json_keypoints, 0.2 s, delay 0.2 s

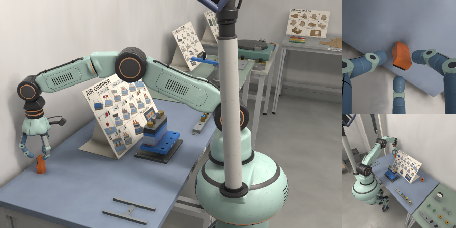R 604 238 78, -1 0 -100, -16 99 0, 42, tips 0 -29 146, 25 15 146, -25 15 146. Base. Camera -218 1173 768, 30 -86 -41, -94 -34 3
{"arm": {"points": [604.8, 237.6, 198.1, 608.7, 207.5, 77.9, 599.1, 268.5, 78.2], "thumb": [0.0, -28.5, 145.9], "index": [25.1, 14.5, 146.4], "middle": [-25.3, 14.5, 146.3]}, "base": [0.0, 0.0, 0.000]}

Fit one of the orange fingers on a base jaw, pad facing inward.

{"arm": {"points": [604.5, 238.1, 179.9, 608.4, 208.1, 59.7, 598.8, 269.0, 60.1], "thumb": [0.0, -28.6, 145.9], "index": [25.5, 15.0, 146.3], "middle": [-25.4, 14.5, 146.3]}}
